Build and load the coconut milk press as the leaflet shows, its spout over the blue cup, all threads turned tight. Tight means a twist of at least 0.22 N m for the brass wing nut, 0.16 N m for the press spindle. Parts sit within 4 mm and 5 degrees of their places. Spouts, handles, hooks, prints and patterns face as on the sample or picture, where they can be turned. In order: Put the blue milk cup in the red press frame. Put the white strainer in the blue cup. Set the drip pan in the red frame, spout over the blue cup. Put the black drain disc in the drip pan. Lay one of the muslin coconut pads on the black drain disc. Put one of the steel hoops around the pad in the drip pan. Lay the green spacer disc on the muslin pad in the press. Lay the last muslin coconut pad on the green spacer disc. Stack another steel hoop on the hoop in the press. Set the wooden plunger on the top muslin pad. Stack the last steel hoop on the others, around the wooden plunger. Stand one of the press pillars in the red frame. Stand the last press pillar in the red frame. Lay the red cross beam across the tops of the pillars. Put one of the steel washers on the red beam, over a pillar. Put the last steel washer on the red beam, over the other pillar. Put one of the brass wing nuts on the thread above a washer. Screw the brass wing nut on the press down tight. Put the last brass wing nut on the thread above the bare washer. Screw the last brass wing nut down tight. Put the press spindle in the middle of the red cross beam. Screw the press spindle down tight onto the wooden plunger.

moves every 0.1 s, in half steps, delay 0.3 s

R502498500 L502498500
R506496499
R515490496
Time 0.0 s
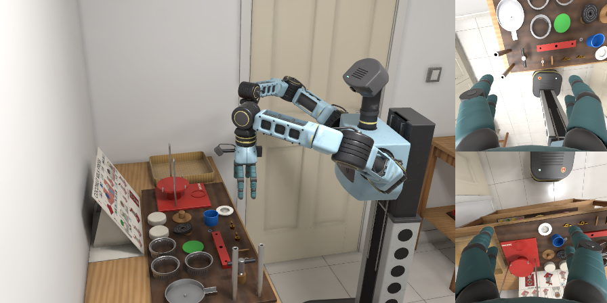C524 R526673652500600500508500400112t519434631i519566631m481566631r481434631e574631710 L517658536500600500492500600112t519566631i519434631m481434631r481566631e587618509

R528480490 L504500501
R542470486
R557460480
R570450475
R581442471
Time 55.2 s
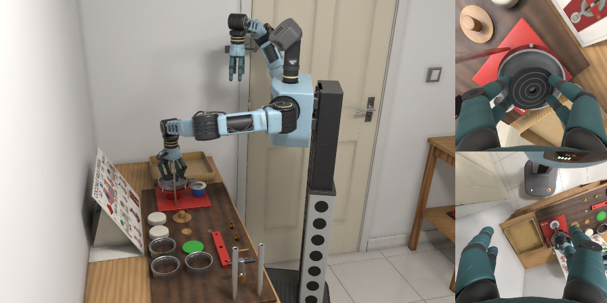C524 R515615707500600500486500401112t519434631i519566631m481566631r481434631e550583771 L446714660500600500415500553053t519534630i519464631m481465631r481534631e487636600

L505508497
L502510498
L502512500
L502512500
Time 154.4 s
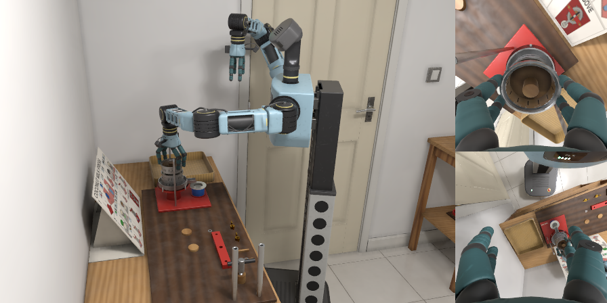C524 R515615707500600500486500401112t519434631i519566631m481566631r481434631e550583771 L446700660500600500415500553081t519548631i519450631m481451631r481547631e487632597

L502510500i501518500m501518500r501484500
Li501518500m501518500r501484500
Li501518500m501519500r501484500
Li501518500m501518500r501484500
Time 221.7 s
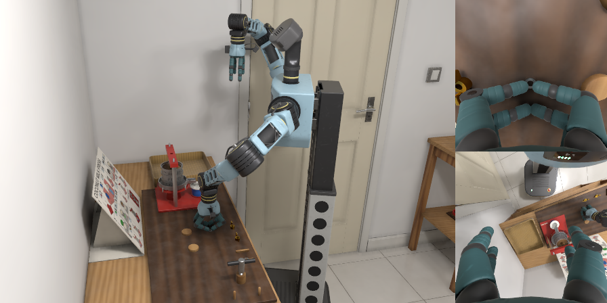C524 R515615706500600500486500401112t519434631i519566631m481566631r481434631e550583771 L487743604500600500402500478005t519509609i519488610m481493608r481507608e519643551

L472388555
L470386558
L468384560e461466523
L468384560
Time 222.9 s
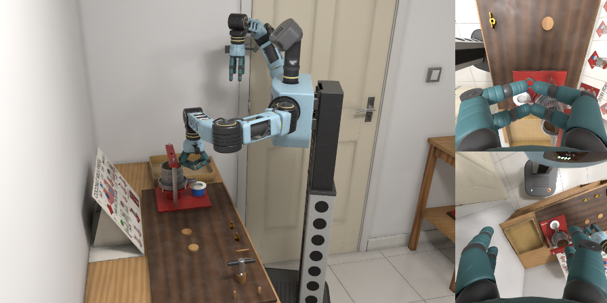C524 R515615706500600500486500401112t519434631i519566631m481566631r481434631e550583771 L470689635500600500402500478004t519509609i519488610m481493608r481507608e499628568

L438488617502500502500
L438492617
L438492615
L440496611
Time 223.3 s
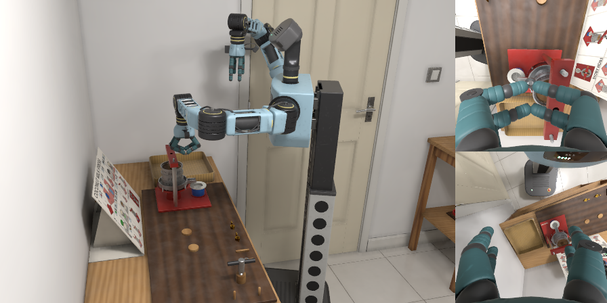C524 R515615707500600500486500401112t519434631i519566631m481566631r481434631e550583771 L457684658501600499403501478004t519509610i519489609m481493608r481507608e489625589

L445498604
L456502583
L468504560
L481504532
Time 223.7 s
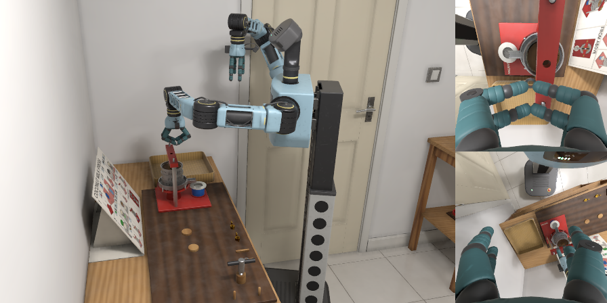C524 R515615707500600500486500401112t519434631i519566631m481566631r481434631e550583771 L448683676501600499403501478004t519509610i519489609m481493608r481507608e486626614

hold
hold
hold
hold
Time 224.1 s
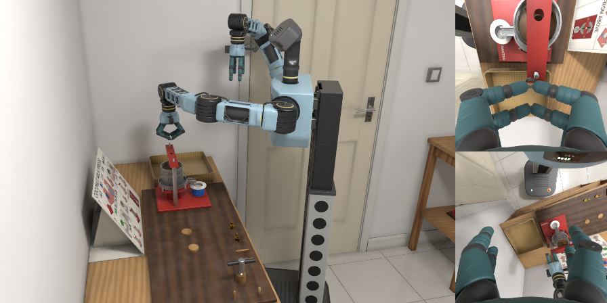C524 R515615707500600500486500401112t519434631i519566631m481566631r481434631e550583771 L442683687501600500403501478004t519509610i519489609m481493608r481507608e488627626

hold
hold
L502498498
hold
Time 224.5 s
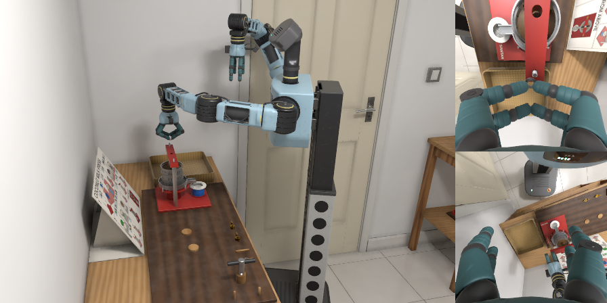C524 R515615707500600500486500401112t519434631i519566631m481566631r481434631e550583771 L442683687500600500403500478004t519509610i519489609m481493608r481507608e488627625

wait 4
L503500494
hold
hold
hold
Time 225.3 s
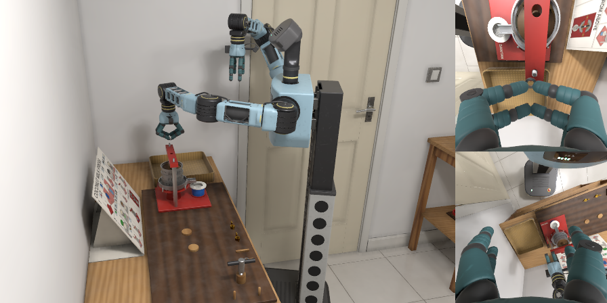C524 R515615707500600500486500401112t519434631i519566631m481566631r481434631e550583771 L442683687500600500403500478004t519509610i519489609m481493608r481507608e488627625

hold
L503500496
L501504494
L499508492
L497510490
L497510492
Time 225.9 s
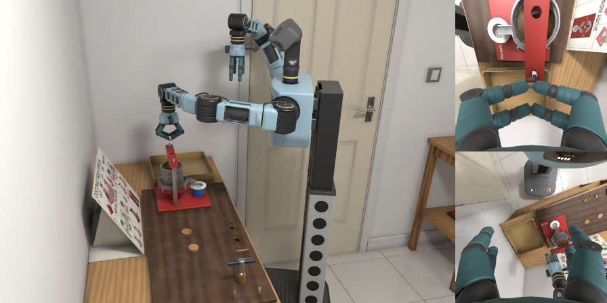C524 R515615707500600500486500401112t519434631i519566631m481566631r481434631e550583771 L442684686500600500403500478004t519509610i519489609m481493608r481507608e488627625

L497508492
hold
hold
hold
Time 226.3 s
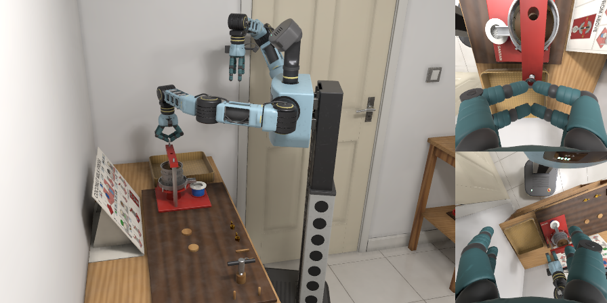C524 R515615707500600500486500401112t519434631i519566631m481566631r481434631e550583771 L441686685500600500403500478004t519509610i519489609m481493608r481507608e488628624

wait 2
L502500498
L504502499
L504504499
L502504498
L502504498t500497498i500504498
L502504498
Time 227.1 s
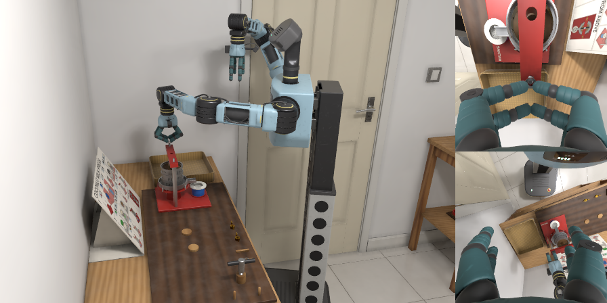C524 R515615707500600500486500401112t519434631i519566631m481566631r481434631e550583771 L441686685500600500403500478004t519509610i519489609m481493608r481507608e488628624

L502506498
L502506498
L502508498
L503508496
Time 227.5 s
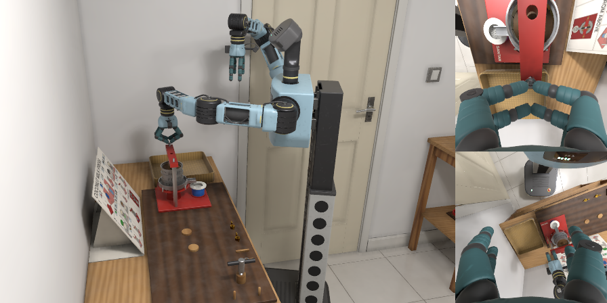C524 R515615707500600500486500401112t519434631i519566631m481566631r481434631e550583771 L441687685500600500403500478004t519509610i519489609m481493608r481507608e488629624

L503506496
hold
hold
hold
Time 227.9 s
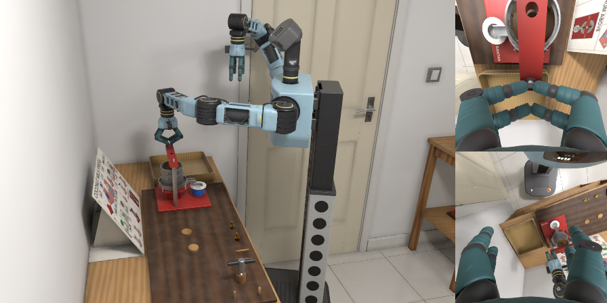C524 R515615707500600500486500401112t519434631i519566631m481566631r481434631e550583771 L441689685500600500403500478004t519509610i519489610m481493608r481507608e488630624

Lt500499500i500502499r500499500
Lt500499500i500500499m500501500r500501500
Lt500502500i500498500m500498500r500502500
Lt500505500i500495500m500495500r500505500
L504500499t500511499i500489500m500488500r500512500
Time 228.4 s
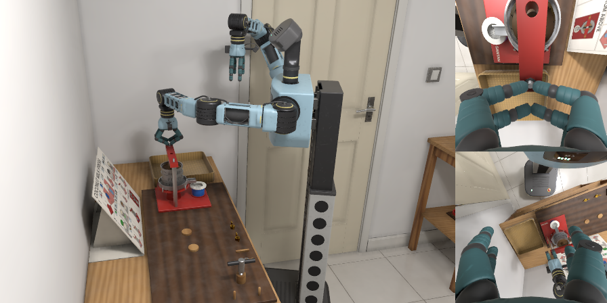C524 R515615707500600500486500401112t519434631i519566631m481566631r481434631e550583771 L441689685500600500403500478005t519509610i519488610m481493608r481507609e488630624

Lt500511499i500489499m500488500r500512500
Lt500507499i500494499
Lm500495501r500505500
Li500501500
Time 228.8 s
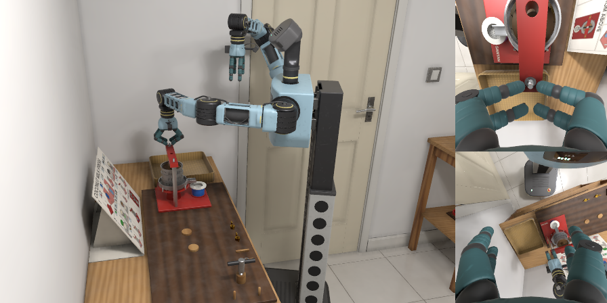C524 R515615707500600500486500401112t519434631i519566631m481566631r481434631e550583771 L441689685500600500403500478022t519518609i519480609m481484608r481516609e488630624

hold
L503486496m500499500
L503466494
L510446487500504500500
L518438474500508500500
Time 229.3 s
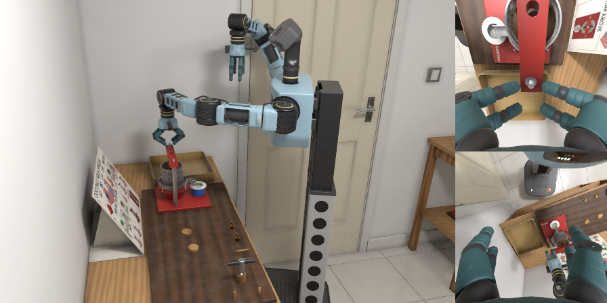C524 R515615707500600500486500401112t519434631i519566631m481566631r481434631e550583771 L441689685500600500403500478026t519521609i519479609m481480609r481521609e488630624

L533448454500514500500
L548474428500522500500
L563500406500532498500
L574520387500538498500
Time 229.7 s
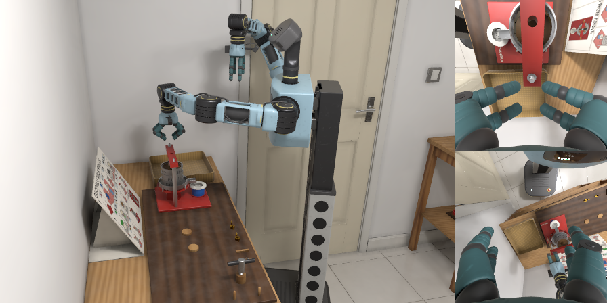C524 R515615707500600500486500401112t519434631i519566631m481566631r481434631e550583771 L442680682500600500402500481026t519521609i519479609m481479609r481521609e487625618

L581528378500542498500
L586534375498544498500
L588536375498544498500
L588542375499542496500
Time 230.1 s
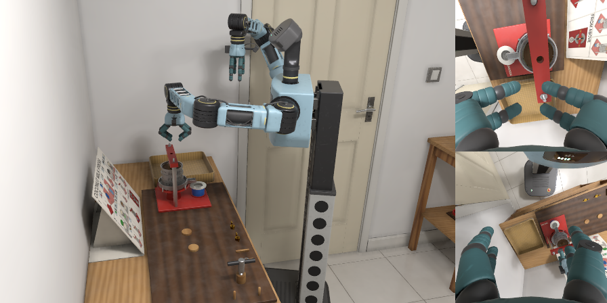C524 R515615707500600500486500401112t519434631i519566631m481566631r481434631e550583771 L453680666499600501400499500026t519521609i519479609m481479609r481521609e488625593

L585548378499542496500
L583558380498542498500
L581564384498540498500
L580568386498540498500
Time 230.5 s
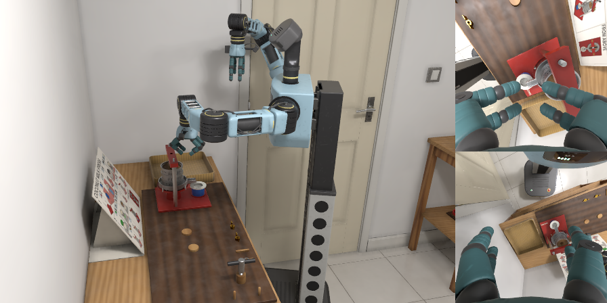C524 R515615707500600500486500401112t519434631i519566631m481566631r481434631e550583771 L470688640499600501405499530026t519521609i519479609m481479609r481521609e499628569

L580566386498540498500
L580566386498540498500
L580566386498540498500
L580566388498540498500
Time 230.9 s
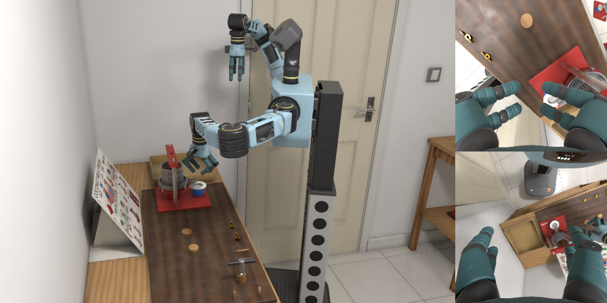C524 R515615706500600500486500401112t519434631i519566631m481566631r481434631e550583771 L482698622499600501413499550026t519521609i519479609m481479609r481521609e517633551

L578566388498540500500
L578566390498540500500
Re500498500 L578566390498540500500e628480493
L578566388498538500500
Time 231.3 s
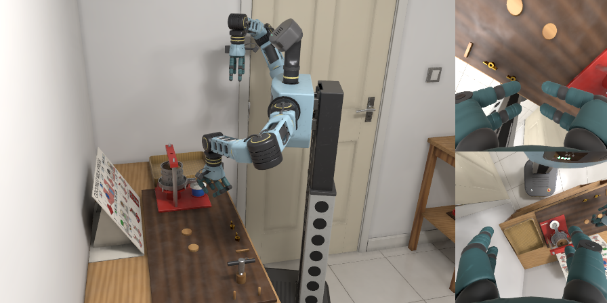C524 R515615706500600500486500401112t519434631i519566631m481566631r481434631e550583771 L495711601500600501429499570026t519521609i519479609m481479609r481521609e542633541

L578564390500538500500
L580564388498540500500
L576562391498538500500
L570558399498536502500e541478512
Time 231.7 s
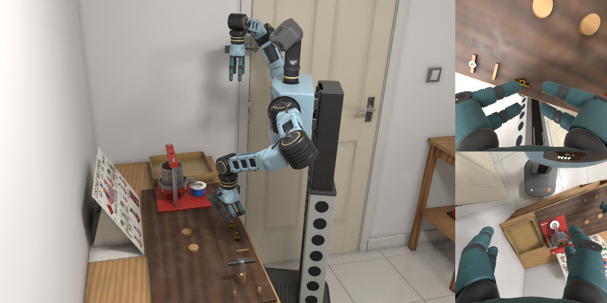C524 R515615706500600500486500401112t519434631i519566631m481566631r481434631e550583771 L509723580500600501448499585026t519521609i519479609m481479609r481521609e564629540

L560548413498530500500e525484508
L547536436498524500500e514488504
L530522460500516500500e502496502
L515510480
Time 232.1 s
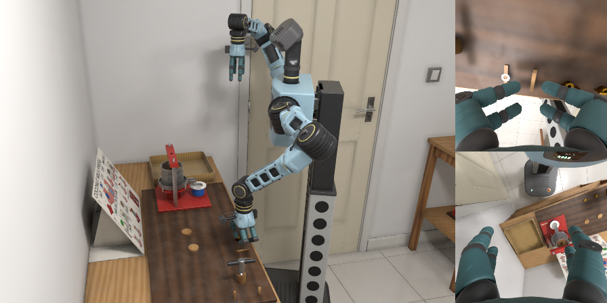C524 R515615706500600500486500401112t519434631i519566631m481566631r481434631e550583771 L522734561500600501469500595026t519521609i519479609m481479609r481521609e572624542

hold
hold
hold
hold
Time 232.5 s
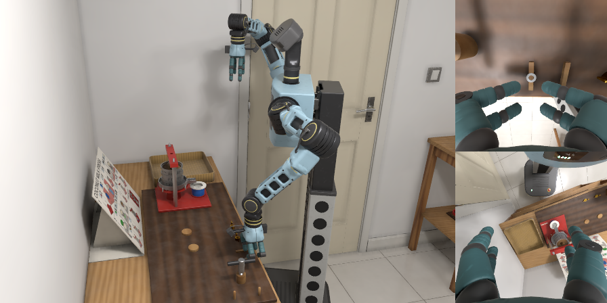C524 R515615706500600500486500401112t519434631i519566631m481566631r481434631e550583771 L527738553500600501478499598026t519521609i519479609m481479609r481521609e572623543

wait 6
L499500504
L499500506
hold
hold
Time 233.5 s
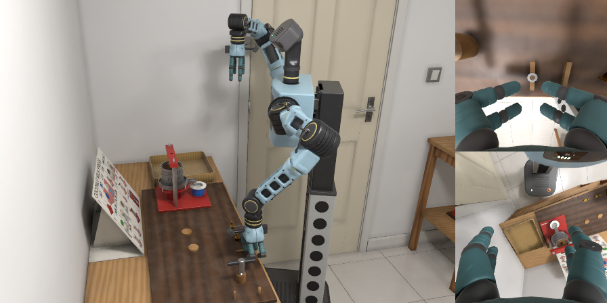C524 R515615706500600500486500401112t519434631i519566631m481566631r481434631e550583770 L526738553500600501478500597026t519521609i519479609m481479609r481521609e572623543

hold
L502506500
L502514500
L502520502
L502522502
